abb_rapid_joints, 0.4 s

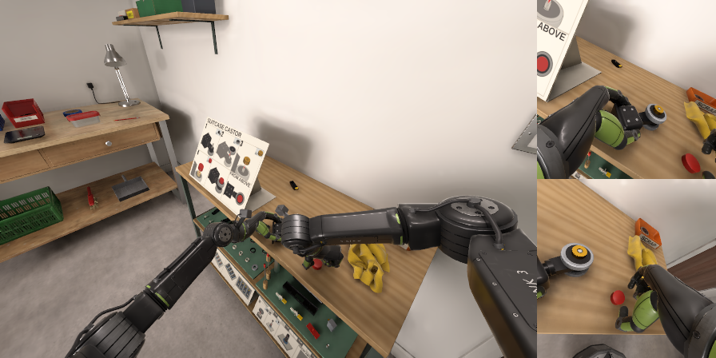R joints 86 25 -108 99 -119 101 -36, 477 -161 27, 0 1 -100, 41 -91 -1, 22, tips 16 21 107, 17 73 108, 6 44 74, -10 41 64, -22 40 58. L joints 41 13 -44 69 68 -35 29, 595 -56 29, -7 -83 -56, -99 11 -3, 45, tips 20 -17 124, 25 -78 125, 8 -77 125, -10 -43 56, -22 -41 51. Torso joints 389. Base. Camera 109 -3 577, 83 -2 -56, -3 -100 0
T_ROB_R: MoveAbsJ [85.8,25.2,-107.9,99.4,-119.4,100.8,-36.4], vmax, fine, tool0;
T_ROB_R: g_MoveTo 22.4;
T_ROB_R: Set_thumb [16.0,20.9,106.5];
T_ROB_R: Set_index [16.9,72.9,107.9];
T_ROB_R: Set_middle [6.4,43.6,73.9];
T_ROB_R: Set_ring [-10.2,40.6,63.5];
T_ROB_R: Set_little [-21.9,39.6,58.2];
T_ROB_L: MoveAbsJ [40.8,12.8,-43.6,68.7,67.9,-35.0,29.4], vmax, fine, tool0;
T_ROB_L: g_MoveTo 44.9;
T_ROB_L: Set_thumb [19.7,-17.4,124.1];
T_ROB_L: Set_index [24.6,-77.6,125.4];
T_ROB_L: Set_middle [8.1,-77.0,124.9];
T_ROB_L: Set_ring [-9.9,-42.8,55.6];
T_ROB_L: Set_little [-21.8,-41.3,50.7];
Set_torso [389.2];
Set_base [0.0,0.0,0.0];

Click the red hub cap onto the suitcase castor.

T_ROB_R: MoveAbsJ [84.8,24.6,-108.4,97.7,-120.2,99.6,-36.9], vmax, fine, tool0;
T_ROB_R: g_MoveTo 22.6;
T_ROB_R: Set_thumb [16.0,20.6,106.6];
T_ROB_R: Set_index [16.9,73.0,107.9];
T_ROB_R: Set_middle [6.4,43.6,74.0];
T_ROB_R: Set_ring [-10.2,40.6,65.3];
T_ROB_R: Set_little [-21.5,38.6,59.8];
T_ROB_L: MoveAbsJ [40.5,12.5,-44.1,67.3,68.0,-35.6,28.8], vmax, fine, tool0;
T_ROB_L: g_MoveTo 30.0;
T_ROB_L: Set_thumb [21.5,-70.4,99.1];
T_ROB_L: Set_index [20.7,-47.5,116.5];
T_ROB_L: Set_middle [5.3,-49.3,114.3];
T_ROB_L: Set_ring [-10.1,-42.6,55.6];
T_ROB_L: Set_little [-21.4,-41.3,50.8];
Set_base [0.2,0.1,0.0];
